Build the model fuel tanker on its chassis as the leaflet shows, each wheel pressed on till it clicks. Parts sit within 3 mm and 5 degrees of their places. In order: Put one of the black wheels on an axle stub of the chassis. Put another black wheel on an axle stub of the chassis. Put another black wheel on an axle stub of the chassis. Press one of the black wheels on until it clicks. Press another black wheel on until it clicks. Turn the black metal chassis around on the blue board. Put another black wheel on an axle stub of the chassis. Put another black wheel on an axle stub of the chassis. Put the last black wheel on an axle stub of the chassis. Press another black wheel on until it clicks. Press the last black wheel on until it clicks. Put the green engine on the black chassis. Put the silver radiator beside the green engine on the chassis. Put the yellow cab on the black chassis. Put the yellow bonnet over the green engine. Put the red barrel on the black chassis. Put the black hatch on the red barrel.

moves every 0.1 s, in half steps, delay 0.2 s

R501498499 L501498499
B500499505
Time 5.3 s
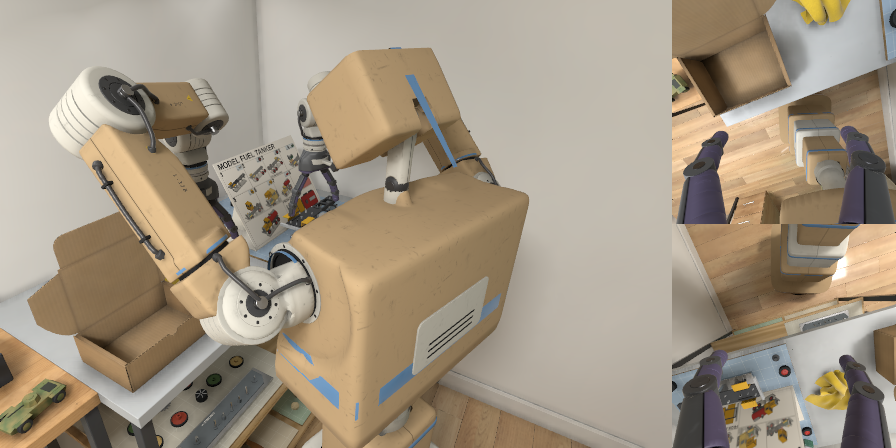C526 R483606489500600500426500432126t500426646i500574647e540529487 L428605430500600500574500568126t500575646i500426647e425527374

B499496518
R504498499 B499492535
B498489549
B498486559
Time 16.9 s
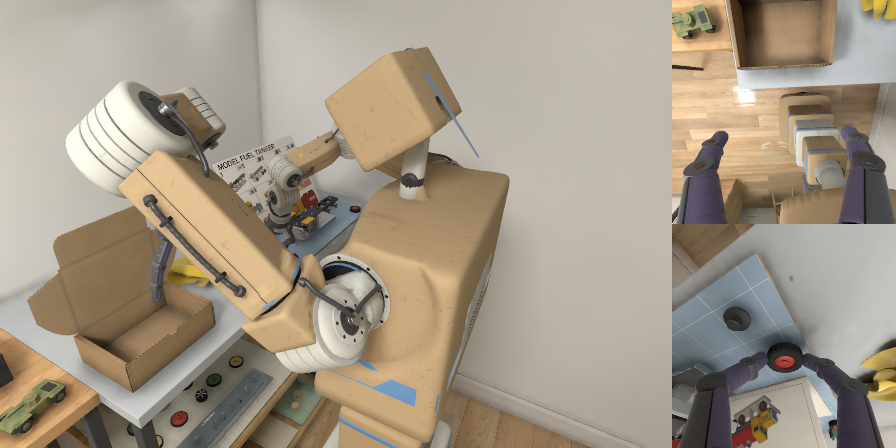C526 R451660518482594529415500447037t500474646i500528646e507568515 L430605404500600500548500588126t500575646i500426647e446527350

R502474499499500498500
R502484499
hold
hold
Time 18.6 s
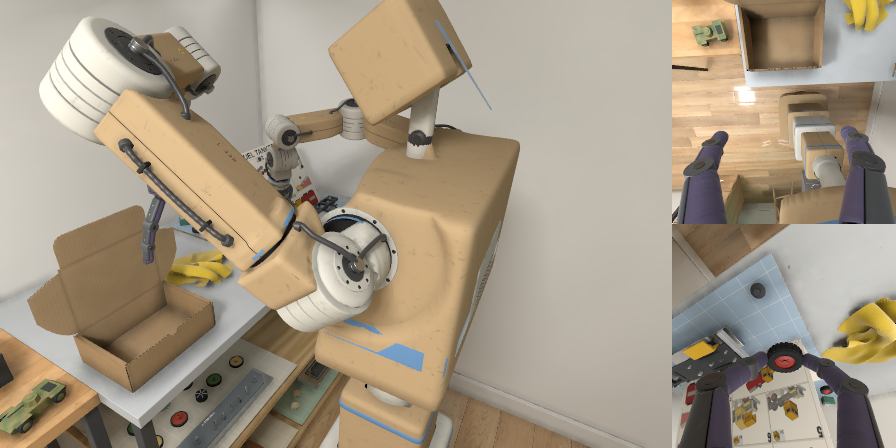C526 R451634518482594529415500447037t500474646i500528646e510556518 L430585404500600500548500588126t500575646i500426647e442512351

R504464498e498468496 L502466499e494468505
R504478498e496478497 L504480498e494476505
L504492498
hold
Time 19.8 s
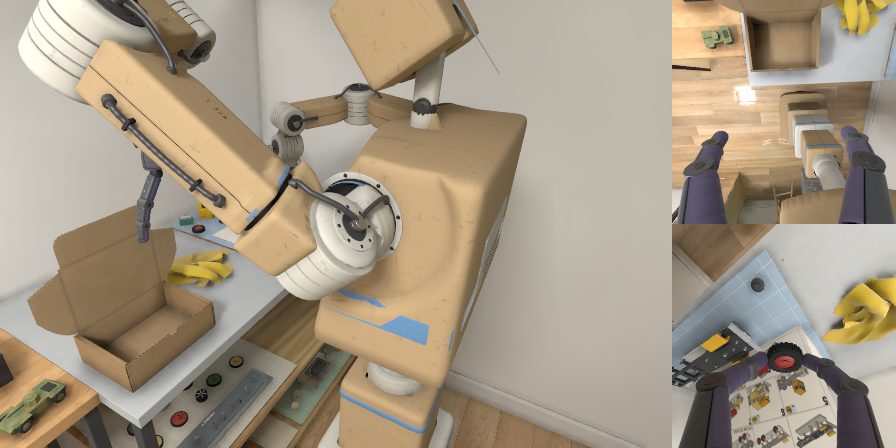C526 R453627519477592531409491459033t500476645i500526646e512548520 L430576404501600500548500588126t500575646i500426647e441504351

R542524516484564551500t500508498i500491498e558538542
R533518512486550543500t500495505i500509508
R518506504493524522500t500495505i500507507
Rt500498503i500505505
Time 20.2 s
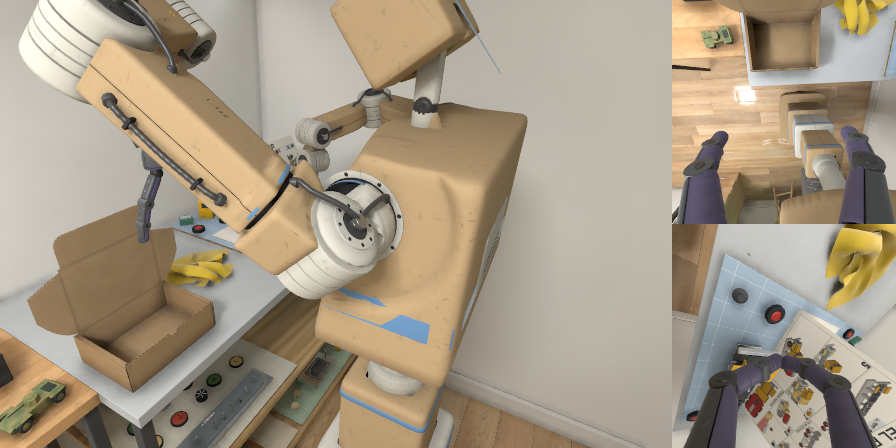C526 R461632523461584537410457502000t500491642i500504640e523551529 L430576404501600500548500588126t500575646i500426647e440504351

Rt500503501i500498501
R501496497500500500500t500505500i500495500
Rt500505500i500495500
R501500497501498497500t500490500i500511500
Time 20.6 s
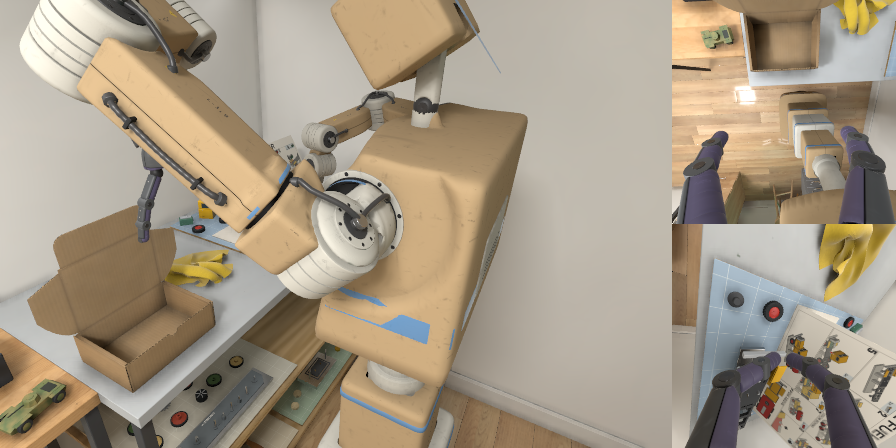C526 R462633524459583538412452509003t500489646i500509647e526553530 L430576404501600500548500588126t500575646i500426647e440504351

R498506496503492494500t500479500i500525500
R494512497504484487500t500473500i500528500
R488518495506478481500
R485526497508472476500
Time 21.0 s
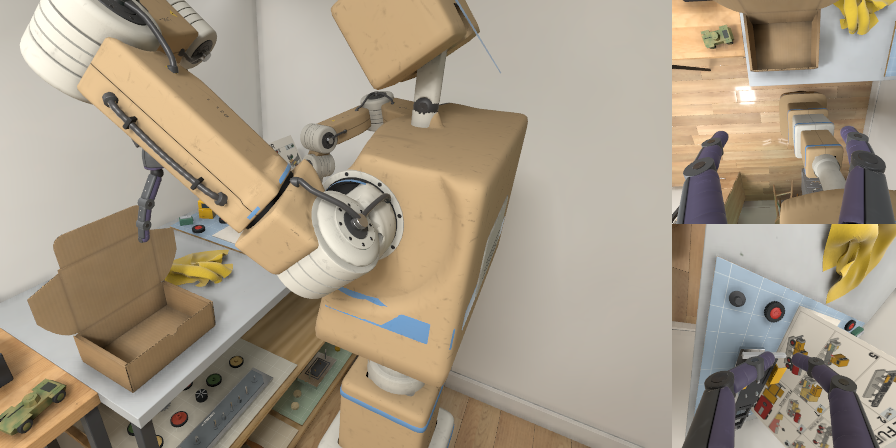C526 R461634524460584537411455504029t500476646i500522647e526554530 L430576404500600500548500588126t500575646i500426647e440504351

R484530495509466473500
R482532496508464471500
R482532496508462471500
R484530495504464473500
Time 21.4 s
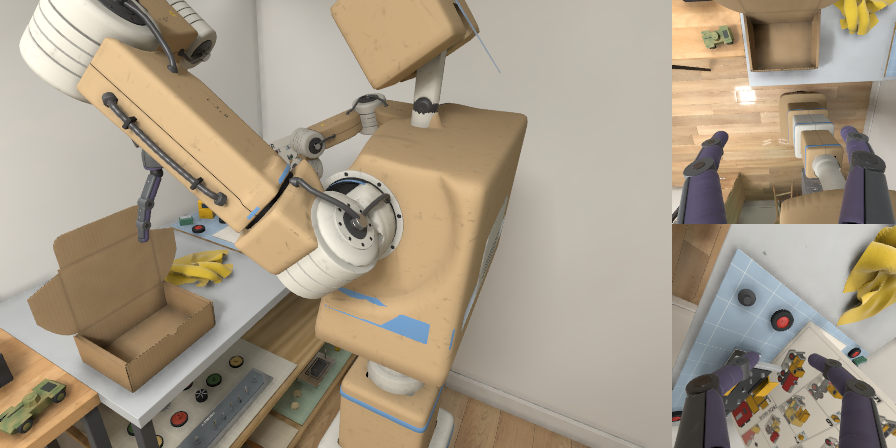C526 R458641523469589534405474481057t500463646i500536647e521555527 L430576404500600500548500588126t500575646i500426647e440504351

R486528494505466475500
R487524496502470479500
R489518497502476483500
R495510498502484490500
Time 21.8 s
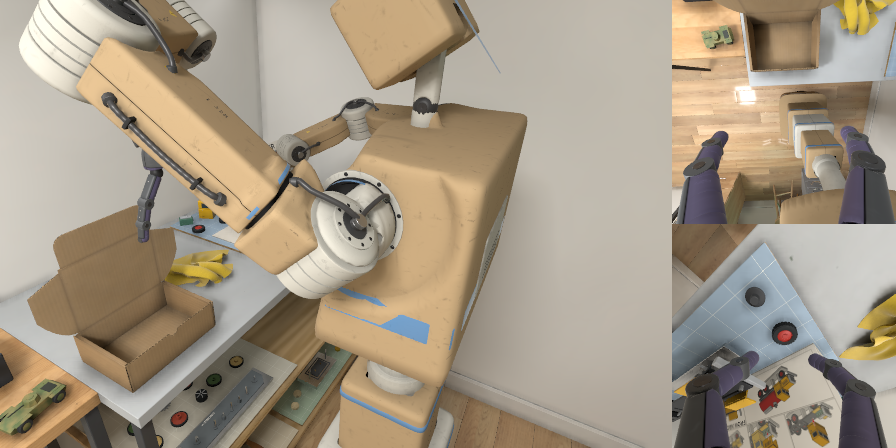C526 R454648522478593530410494456057t500463646i500536647e513557521 L430576404500600500548500588126t500575646i500426647e440504351

R499502498
hold
R504496498500500500500
hold
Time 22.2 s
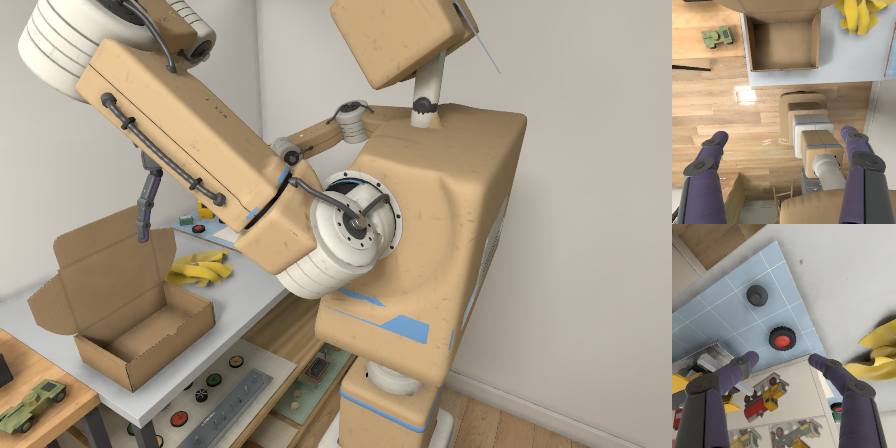C526 R452651522482594529415500448057t500463646i500536647e509558517 L430576404500600500548500588126t500575646i500426647e441504351

hold
R502498499
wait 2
R501508502
R500520504
R499532507
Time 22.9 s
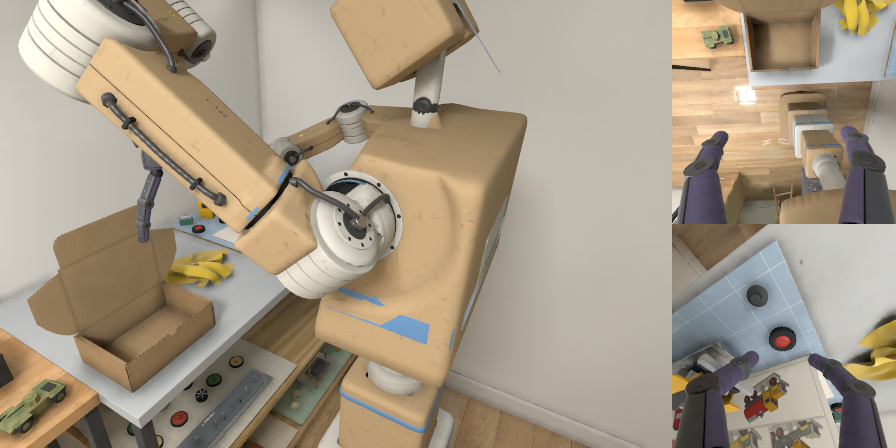C526 R452651522482594529415500447057t500463646i500536647e509559517 L430576404500600500548500588126t500575646i500426647e440504351

R498536510e490522485
R499534507
R500528504
R501520502
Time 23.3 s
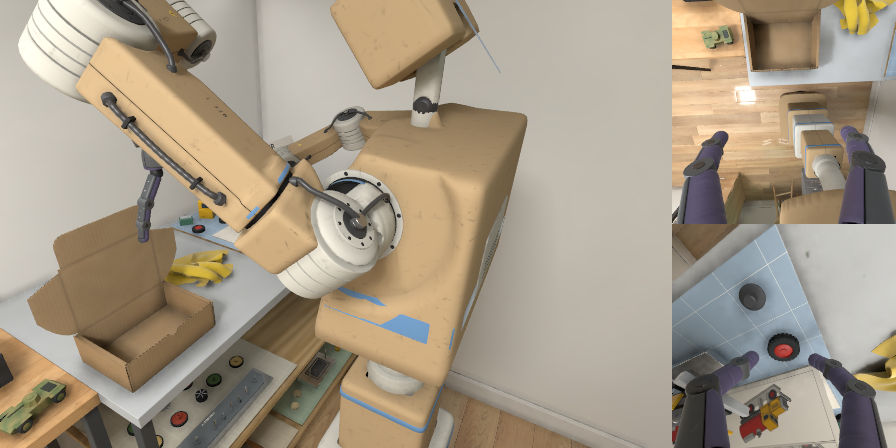C526 R451659524482594529415500448057t500463646i500536647e508563515 L430576404500600500548500588126t500575646i500426647e440503351

R500512500
R502504499
R504500498
hold
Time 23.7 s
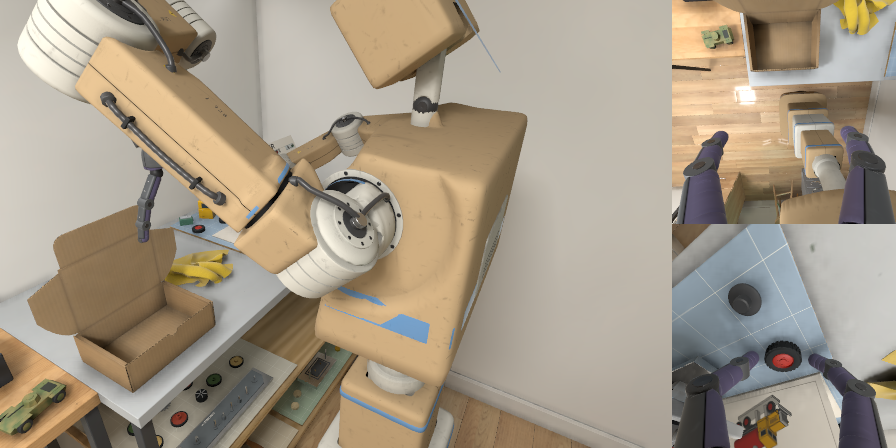C526 R451664525482594529415500447057t500463646i500536647e508566514 L430576404500600500548500588126t500575646i500426647e440503351

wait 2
Rt500505500i500495500
hold
Rt500505500
Rt500505500i500495500
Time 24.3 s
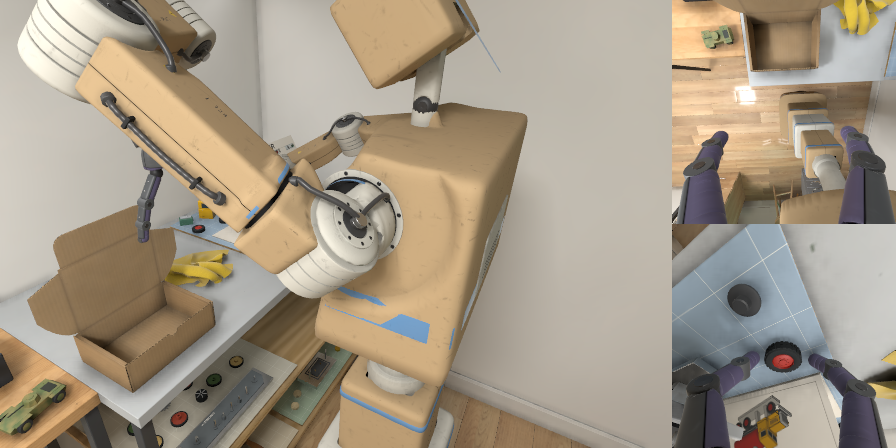C526 R451664525482594529415499448056t500463646i500536647e508566514 L430576404500600500548500588126t500575646i500426647e440503351

Rt500505500i500495500
Rt500506500i500495500
Rt500506500i500495500
Rt500506500i500495500
Rt500506500i500495500
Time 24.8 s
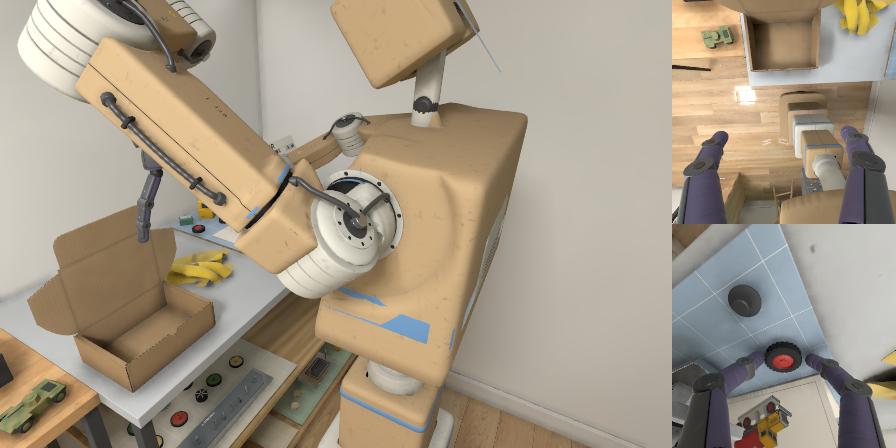C526 R451664525482594529415500447047t500469646i500533647e508566514 L430576404500600500548500588126t500575646i500426647e440503351

Rt500507499i500494500
Rt500506498i500494498
Rt500511496i500485496
Rt500517494i500476492
Rt500518494i500474492
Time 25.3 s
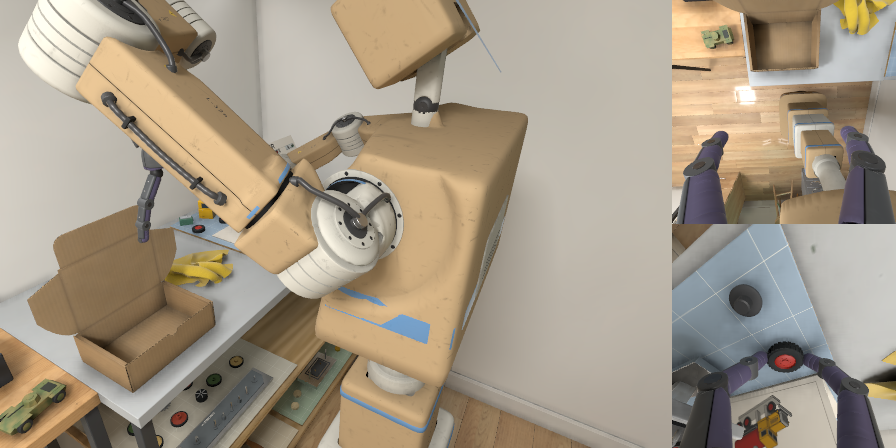C526 R451663525482594529415500447039t500473647i500529647e508566514 L430576404501600500548500588126t500575646i500426647e440503351

hold
Ri500474492
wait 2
R504486498
R504474498
R502464499t500511497i500482495
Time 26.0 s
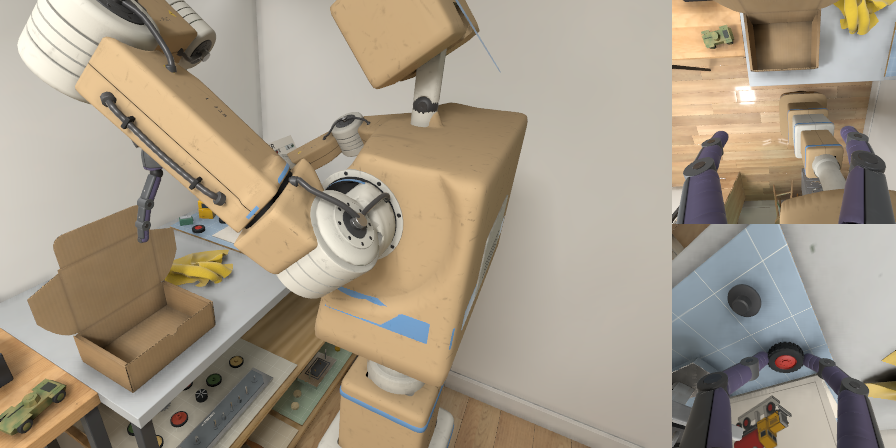C526 R451664525482594529415500447037t500475646i500529646e508566514 L430576404500600500548500588126t500575646i500426647e440503351

R502460499501504502500t500507498i500488497
R507468496500514509500
R513478495498526519500
R521484496498536526500
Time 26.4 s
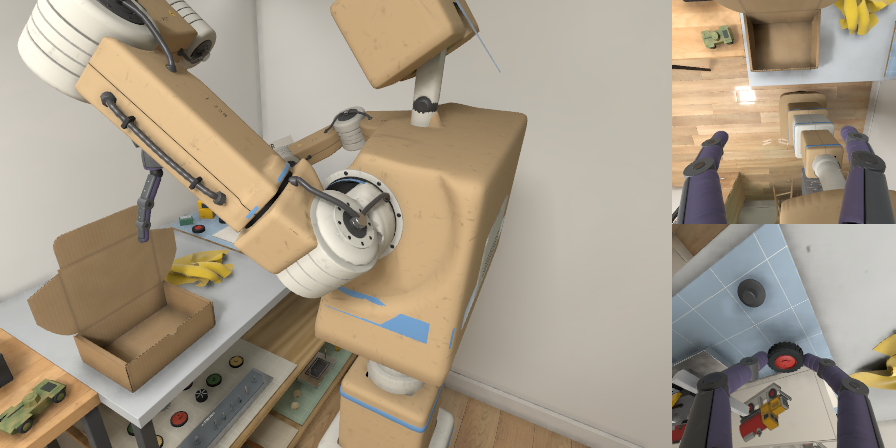C526 R451657525482594529414499449038t500474646i500529646e509562516 L430576404500600500548500588126t500575646i500426647e440503351

R524490499495540530500
R528490501494542532500t500509498i500487497e539506532
R530490507492542533500t500508498i500488497
R530492509492540533500t500510497i500486496
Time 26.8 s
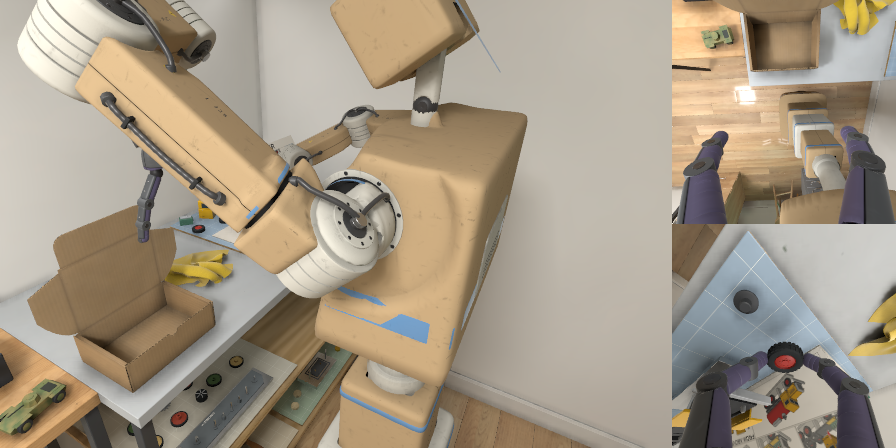C526 R455654524473590533406482471038t500474646i500529646e516563522 L430576404501600500548500588126t500575646i500426647e440503351

R527498509491540534500t500512497i500483496
R526502507489540535500t500514496i500481494
R523502501487538536500t500512497i500483496
R520502494485536537500t500513496i500481494
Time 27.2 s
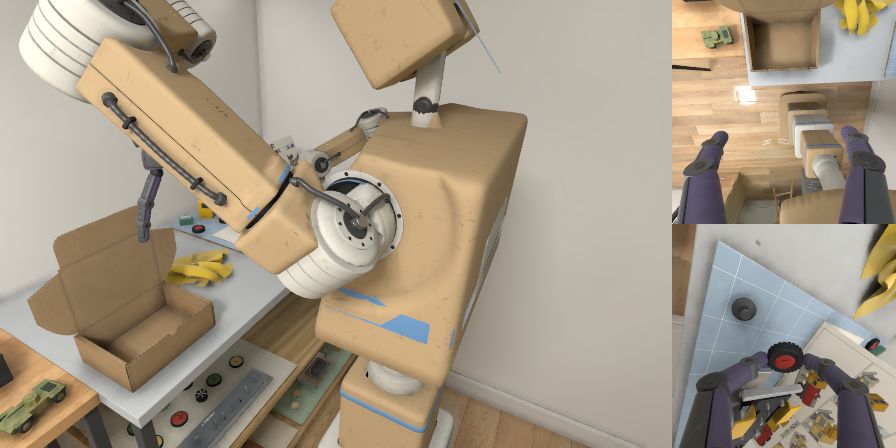C526 R460653527462584538410457503038t500474646i500528646e526566529 L430576404501600500548500588126t500575646i500426647e440504351

R518498486485536537500t500515495i500478493e535520511
R518486482483536538500t500516495i500476492
R519474479483534538500t500517495i500475492
R527464482482532539500
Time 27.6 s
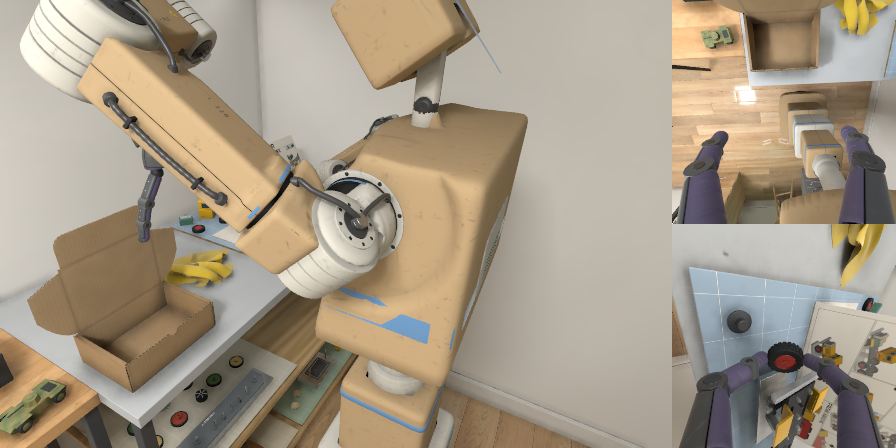C526 R464654527452578541426439529037t500474646i500528646e535571532 L430576404501600500548500588126t500575646i500426647e440504351

R534460487482528539500
R535470493483524533500e526466516
R530486498486518525500
R527494500487514523500
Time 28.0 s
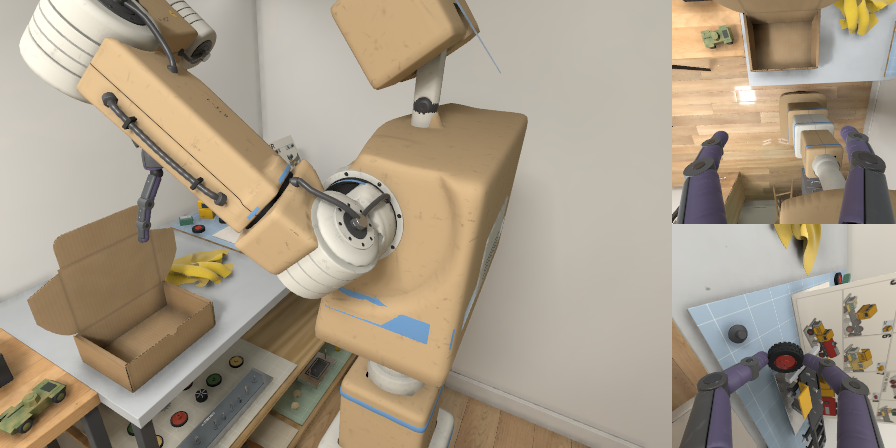C526 R470647523442567545460428556037t500475646i500528646e546572535 L430576404501600500548500588126t500575646i500426647e440504351

R526498502487514523500e472498494
R529506508489514522500e503548489
R535516511490516523500e515572485
R533518512490516525500e511566483
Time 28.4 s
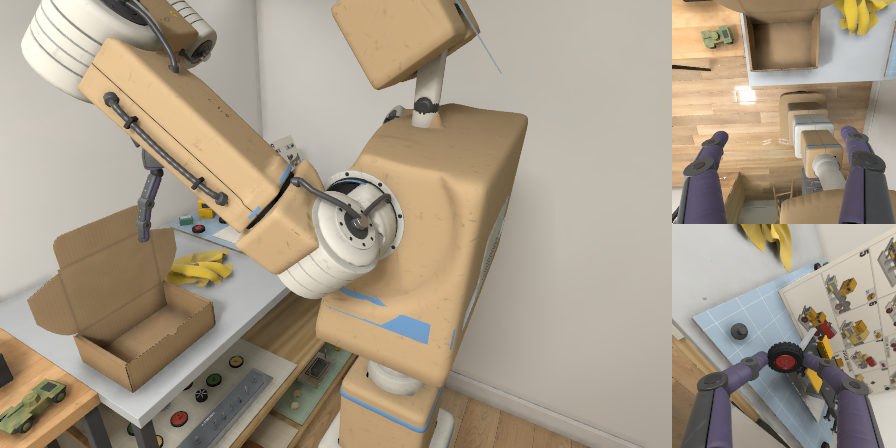C526 R476646523436562546480430568037t500475646i500528646e543566536 L430576404501600500547500588126t500575646i500426647e440504351

R533526512484518531500e531566482
R537532515479520538500e552564482
R531522520476522541500e560550485
R517506525475522542500e555532489
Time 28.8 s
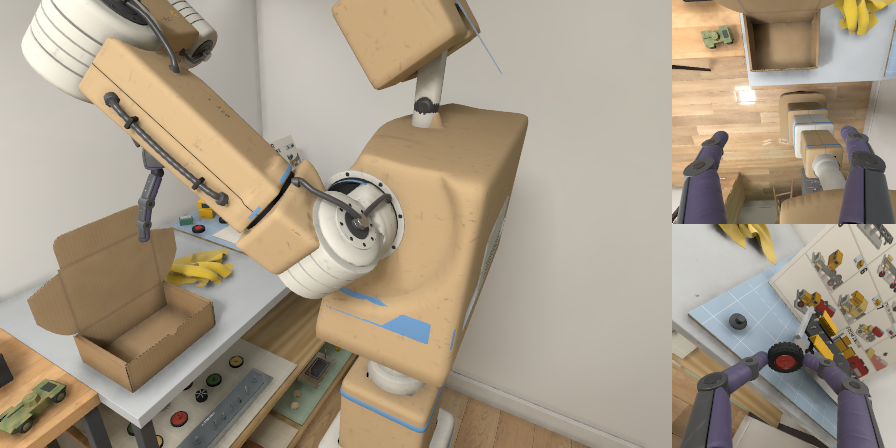C526 R483651526432556547502437577037t500475646i500528646e549580533 L430576404500600500548500588126t500575646i500426647e441504351

R506494529472520541500e548516493
R495484530470518542500e541508497
R492480524474514536500e531506495
R497484515479510529500e524506494
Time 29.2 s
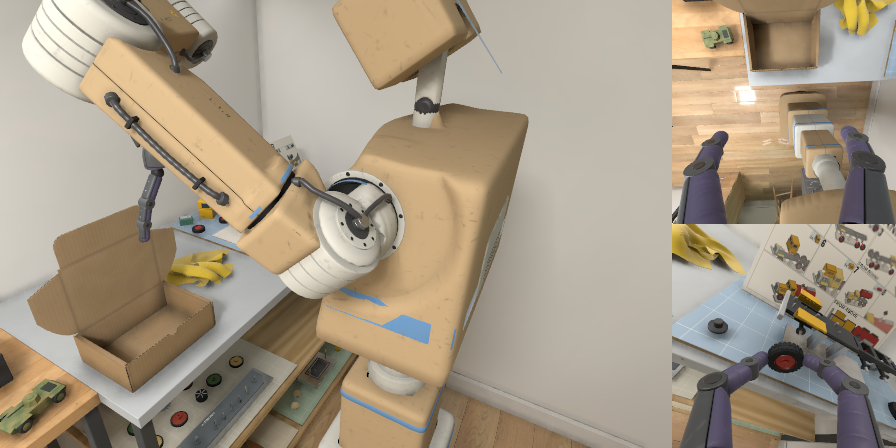C526 R487653532425543549532459585037t500475646i500528646e561587530 L430576404500600500548500588126t500575646i500426647e440504351

R499488507487506518500t500513496i500479494e513506495
R501494502t500508498i500487497
R501496497499500503500t500507498i500488497
hold
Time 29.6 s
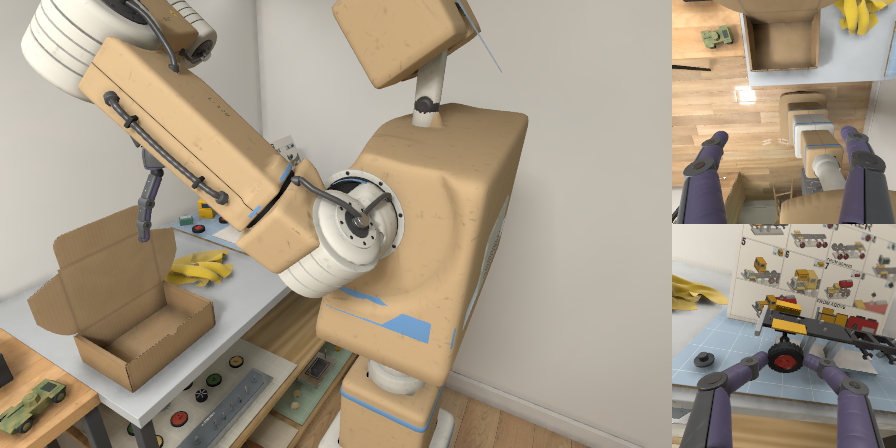C526 R486650537420534550546482587037t500475646i500528646e567588529 L430576404501600500548500588126t500575646i500426647e440504351

hold
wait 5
R498496496
hold
hold
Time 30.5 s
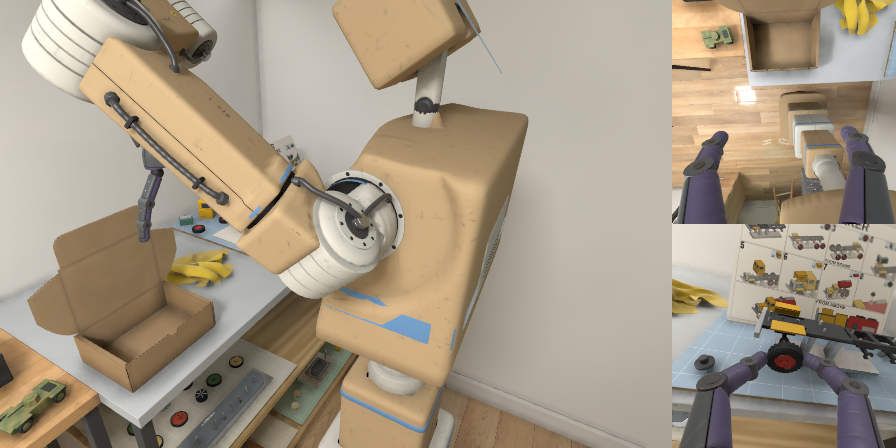C526 R486650537420534549547483587038t500474646i500529646e567589529 L430576404500600500548500588126t500575646i500426647e440504351

R497500499
R493502504
R486504507e500506496
R484506508502500499500e500508496
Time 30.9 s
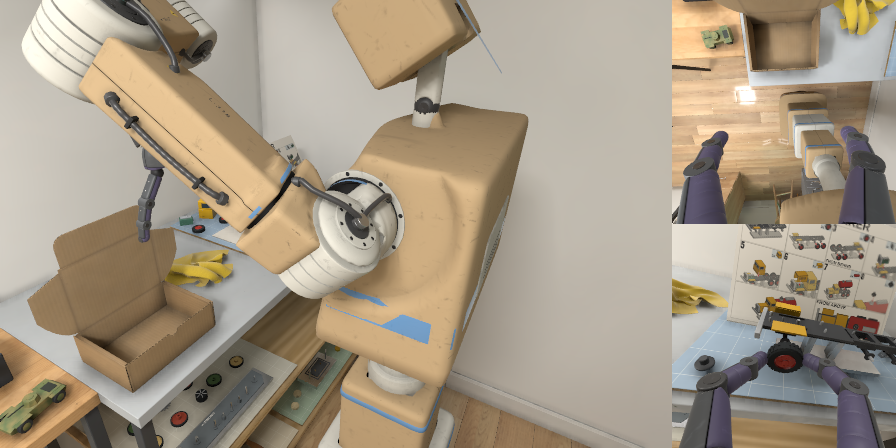C526 R485650537420534549546483587038t500474646i500529646e566589529 L430576404500600500548500588126t500575646i500426647e440504351

R486506507t500509498i500487497
R488502504t500508498i500488497
hold
R498498496
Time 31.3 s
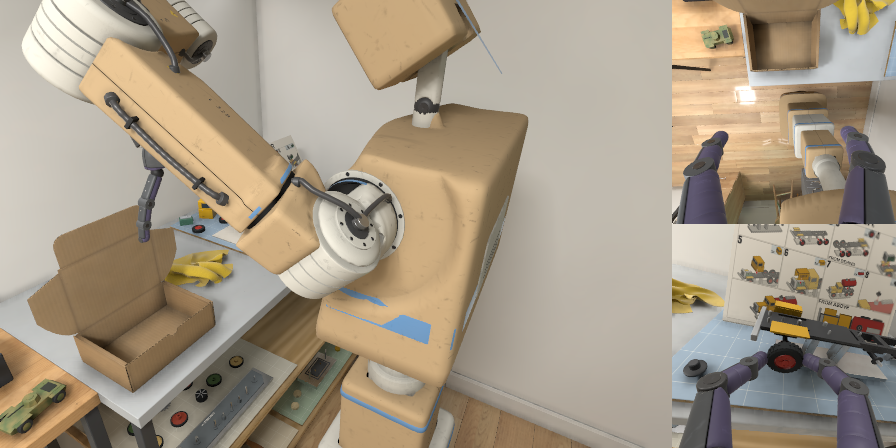C526 R482652539420534550546482587038t500474646i500529646e566590529 L430576404500600500548500588126t500575646i500426647e440504351

hold
R501496497
hold
hold
hold
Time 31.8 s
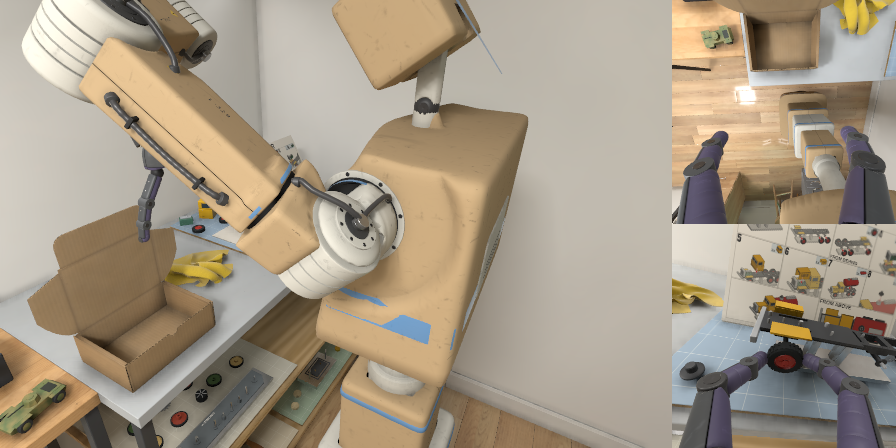C526 R481653539420534550546482587038t500474646i500529646e565590529 L430576404500600500548500588126t500575646i500426647e440504351

R501496497500498500500
R500496500
R498496501
R496496502501500502500
R494496501
R492496502
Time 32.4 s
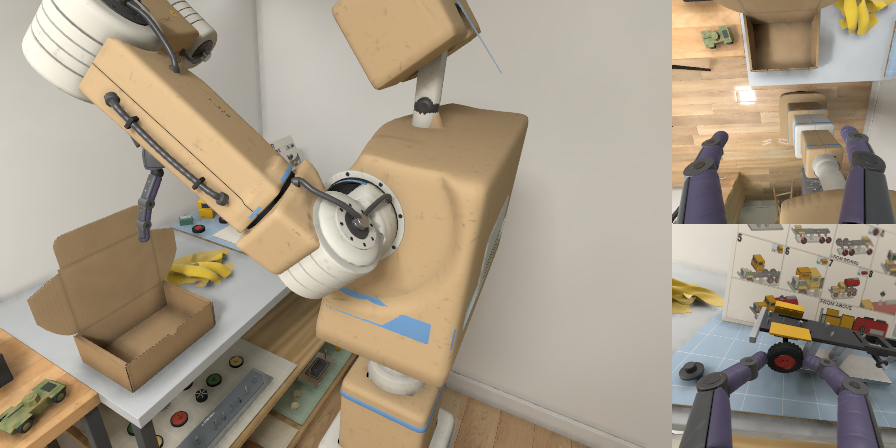C526 R481653540420534549546482587038t500474646i500529646e565590529 L430576404500600500548500588126t500575646i500426647e440504351

R492496502
R492496502
hold
hold
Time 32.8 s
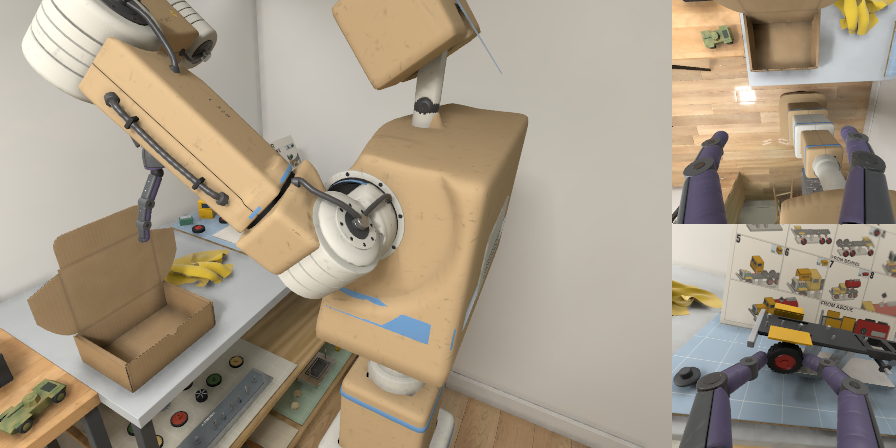C526 R479653541419533549546482587038t500474646i500528646e565590529 L430576404500600500548500588126t500575646i500426647e440504351

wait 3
Rt500504499i500494499
Rt500501500i500499500
Rt500498500i500502500
Rt500496500i500504500
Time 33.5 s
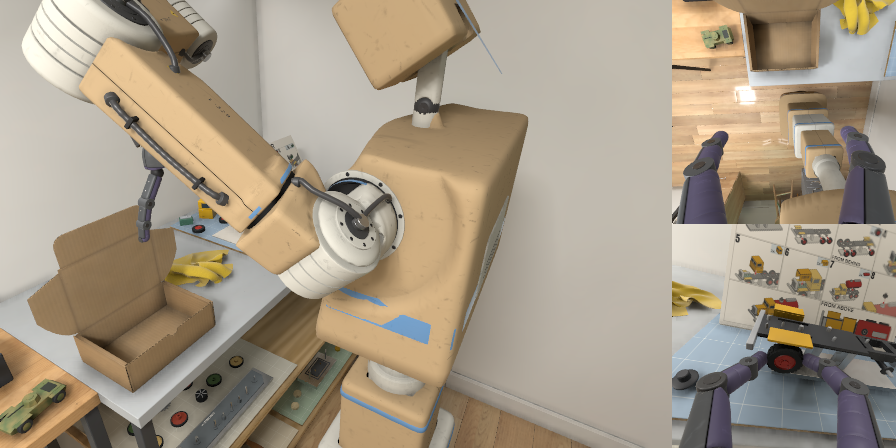C526 R478653541419533549546482587039t500473646i500529646e564590529 L430576404500600500548500588126t500575646i500426647e440504351

Rt500496500i500504500
Rt500496500
Ri500501500
hold
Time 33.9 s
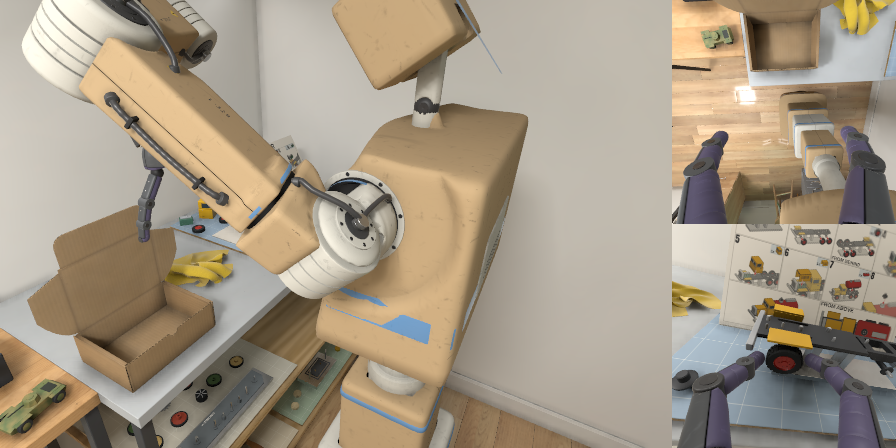C526 R478652541419533549546483587047t500469646i500532647e564590529 L430576404500600500548500588126t500575646i500426647e440504351

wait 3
R504496495
R514492488
R527488482
R534486478
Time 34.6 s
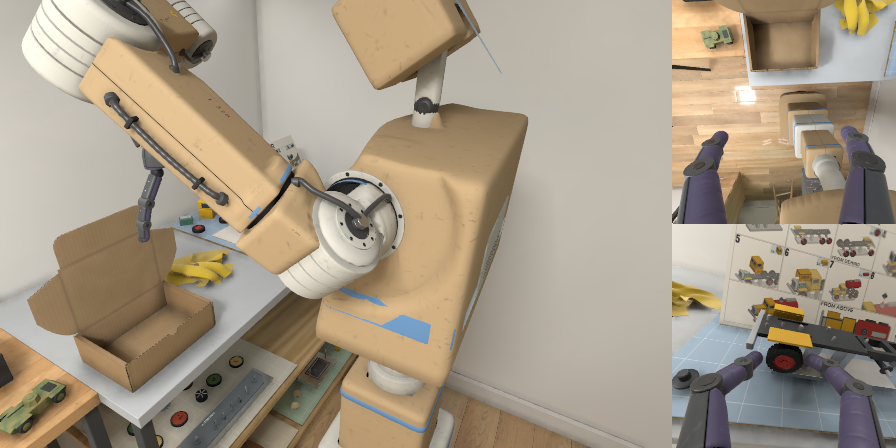C526 R479652541419533549546482587049t500467646i500533647e565590529 L430576404500600500548500588126t500575646i500426647e440504351

R532486479
R521490485
R510494493
hold
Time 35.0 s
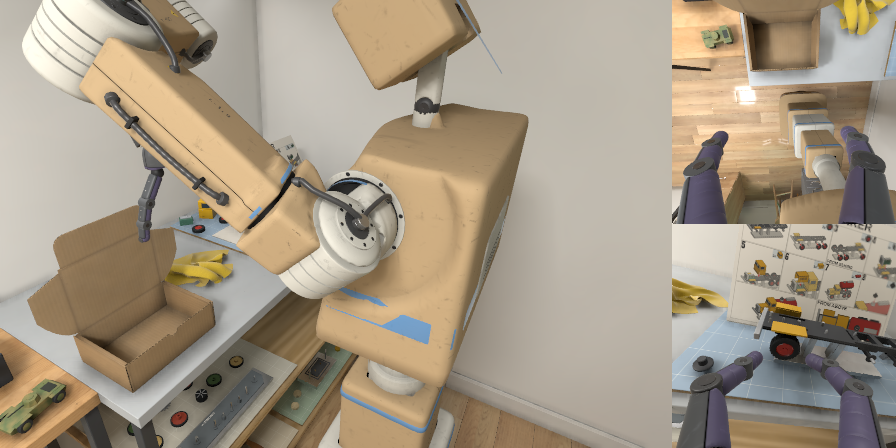C526 R485650537419533549546483587049t500467646i500533647e569589529 L430576404500600500548500588126t500575646i500426647e440504351

hold
hold
R508498512510498488500t500496500i500504500
R516498528520496474500
R524496542532492461500i500503500
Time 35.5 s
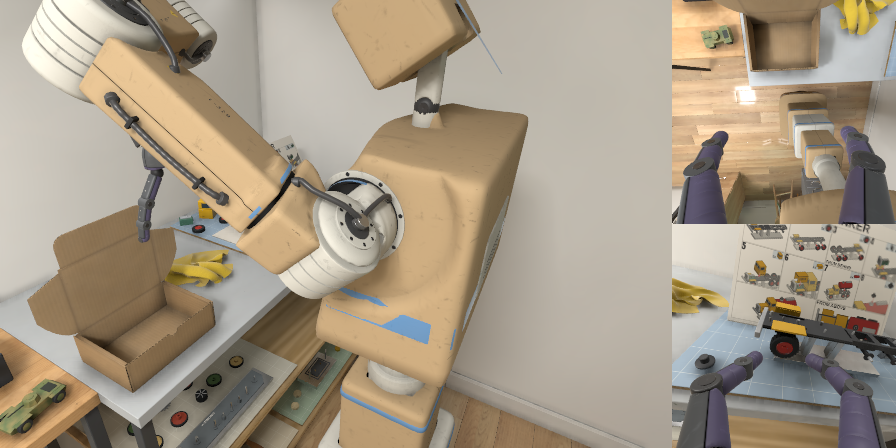C526 R486650537419533549546482587049t500467646i500533647e569589529 L430576404500600500548500588126t500575646i500426647e440504351

R529496557541488449500
R533496568547486438500
R536496574546482431500
R539496575544478428500
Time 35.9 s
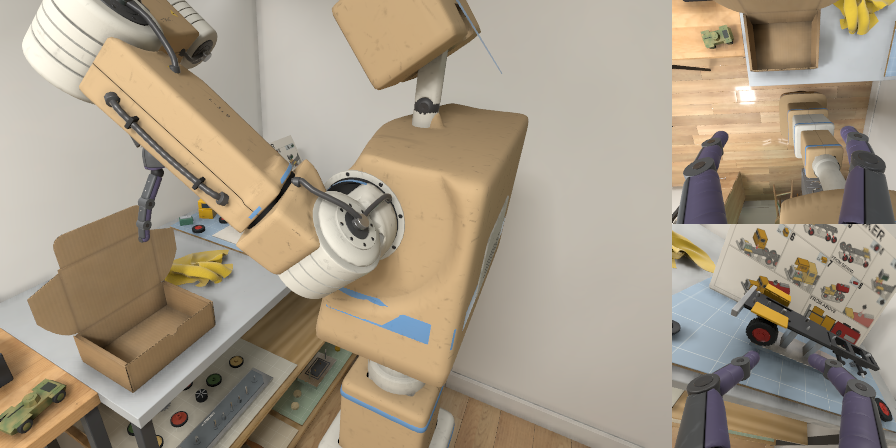C526 R491650546427543553531451582056t500463646i500536646e573581532 L430576404500600500548500588126t500575646i500426647e440504351

R541494576540476425500
R541492576537474423500
R543492575530472424500
R544492576527468421500e493468508
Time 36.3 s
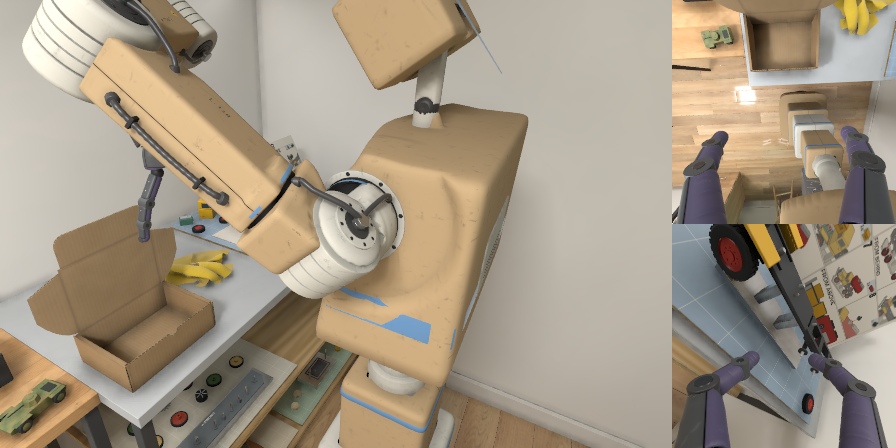C526 R499651564446558561484422560056t500463646i500536646e578569535 L430576404500600500548500588126t500575646i500426647e440504351

R546494575522466421500e478476509
R544498576518464421500
R539502575513464421500
R531502569507466427500
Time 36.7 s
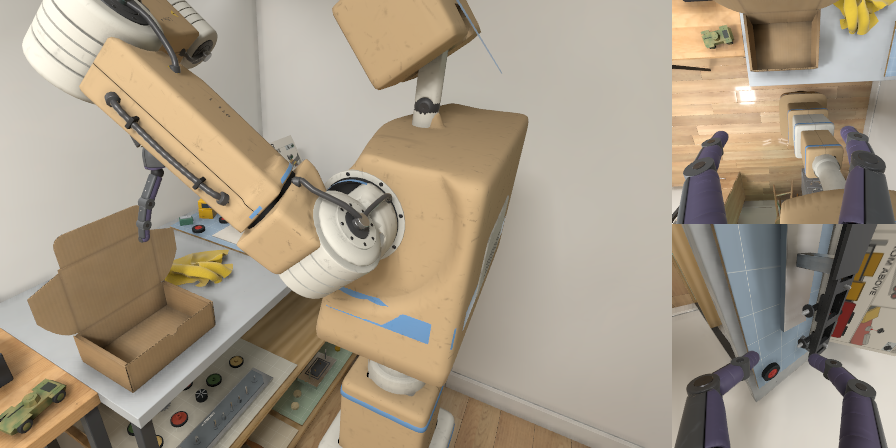C526 R509650581467569565430436532056t500463646i500536646e577563537 L430576404500600500548500588126t500575646i500426647e440504351

R523504562505468435500
R517504550502474447500
R508500534500482462500
R504498516501490479500
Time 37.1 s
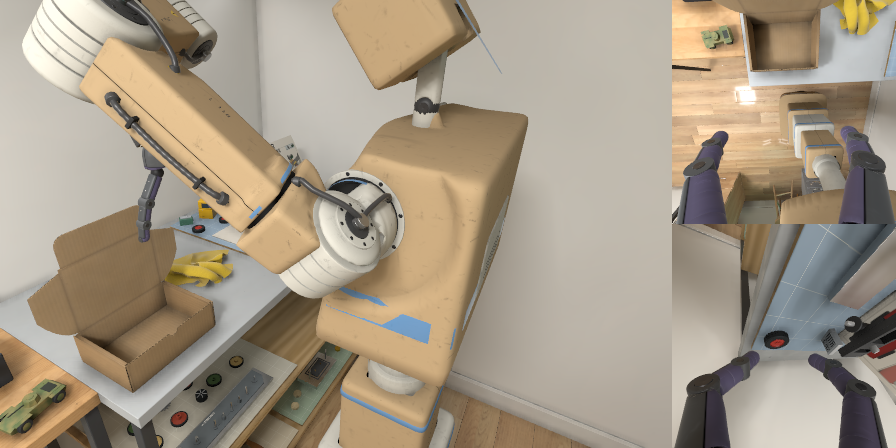C526 R517651598490576564402482505056t500463646i500536646e567562538 L430576405500600500548500588126t500575646i500426647e440504351

R501498502501498493500
hold
hold
hold
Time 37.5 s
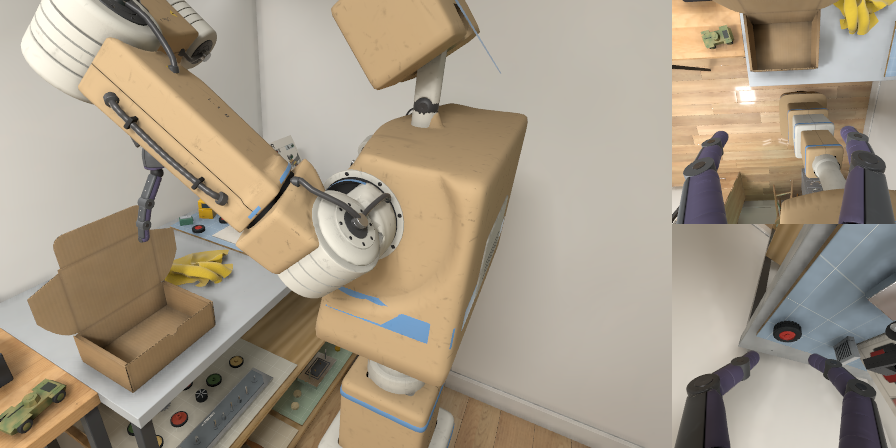C526 R519652603498577564400500497056t500463646i500536646e561563539 L430576404500600500548500588126t500575646i500426647e440504351

hold
hold
R498506501
R496518505
R495528507
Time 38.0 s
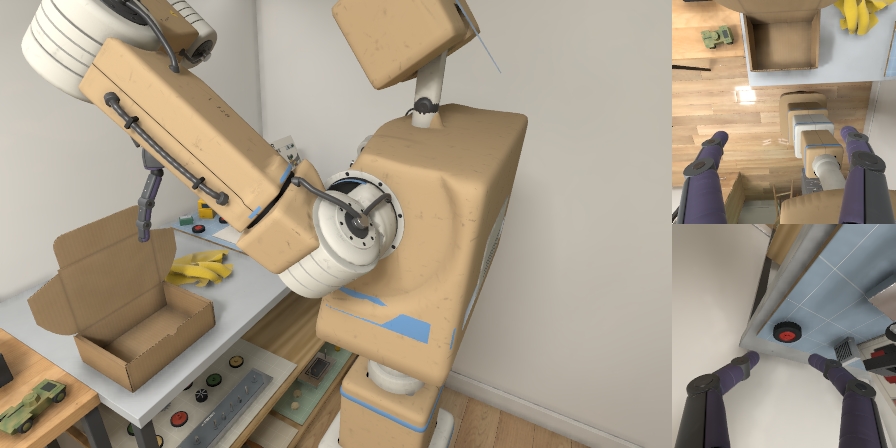C526 R518652603498577564400500497056t500463646i500536646e560563539 L430576404500600500548500588126t500575646i500426647e440504351

R494534510
R497532511
R499526507
R499518503
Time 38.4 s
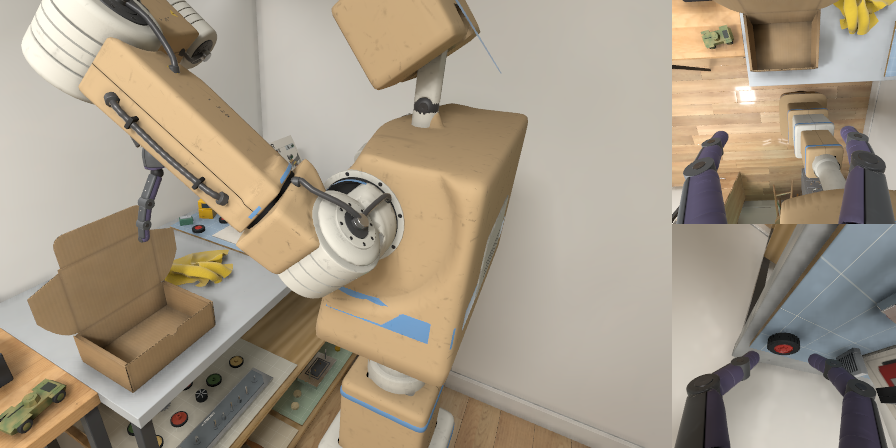C526 R517660606498577564400500497056t500463646i500536646e555568537 L430576405500600500548500588126t500575646i500426647e440504351

R500510500
hold
hold
R501498497
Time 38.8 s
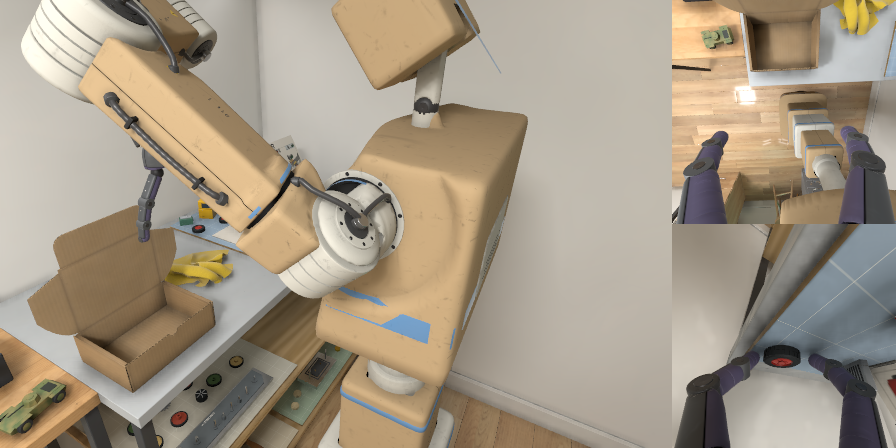C526 R517664607498577564400500497056t500463646i500536646e552572536 L430576404500600500548500588126t500575646i500426647e440504351

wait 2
Rt500505499i500495500
Rt500505500
Rt500505500
Rt500505500i500495500
Rt500505500i500495500
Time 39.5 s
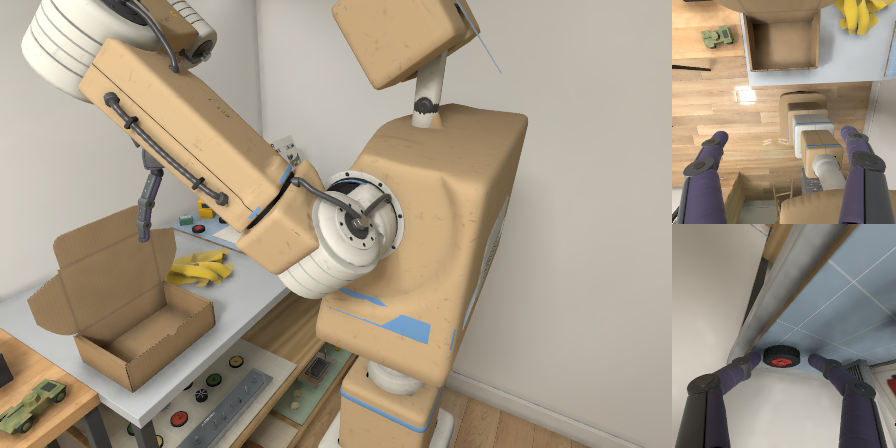C526 R516664607498577564400500497053t500466646i500536646e552572536 L430576404500600500548500588126t500575646i500426647e440504351

Rt500506500i500499500
Ri500501500
Rt500506500
Rt500506499
Rt500507499
hold
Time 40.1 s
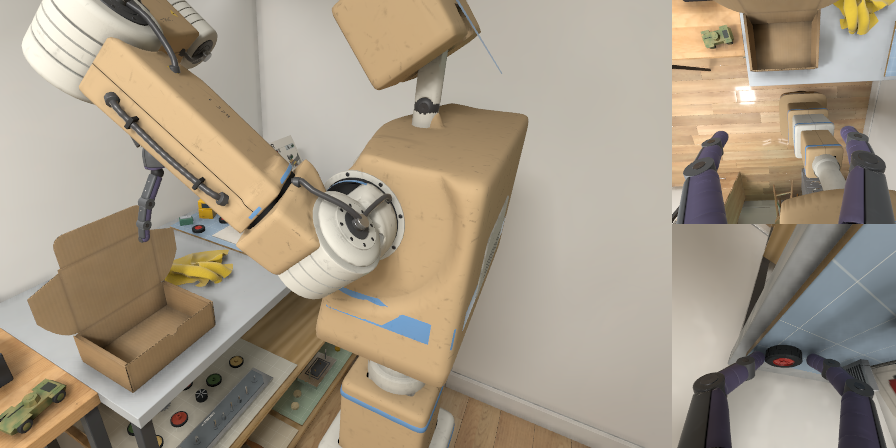C526 R517664607499577564400500497048t500469647i500534647e552572536 L430576404500600500548500588126t500575646i500426647e440504351

Rt500506499
Rt500506500
hold
Rt500506500
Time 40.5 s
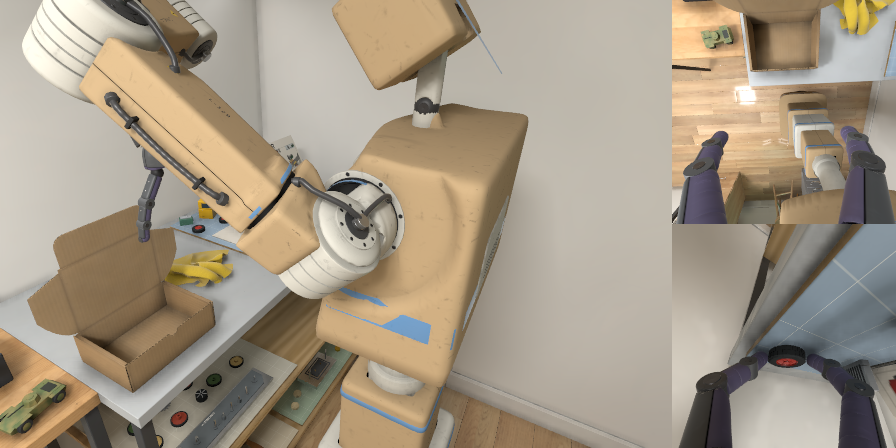C526 R517664607499577564400500497044t500474646i500534646e552572536 L430576404500600500548500588126t500575646i500426647e440504351

Rt500507499
Rt500507499
Rt500503499i500498500
Rt500508497i500488498
Rt500515494i500479495
Rt500519493i500474493
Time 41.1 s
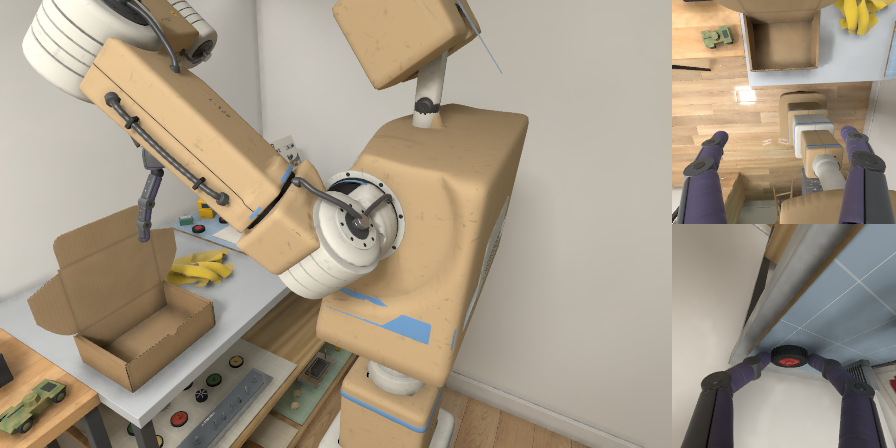C526 R517664607499577564400501498041t500477647i500535647e551572536 L430576404500600500548500588126t500575646i500426647e440504351

hold
hold
hold
R500498496t500508498i500487498
Rt500499500i500499500
